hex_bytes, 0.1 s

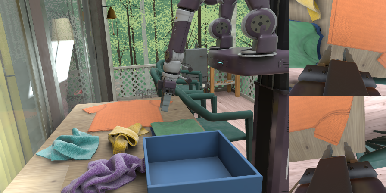R 124 299 1244, -25 97 -2, -5 1 100, 40. L 62 303 936, -24 97 -1, -5 0 100, 40. Base. Camera 373, -2 26 97, 100 8 0

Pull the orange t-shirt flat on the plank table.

8077F48088008008009308007FA806800800800930800800800
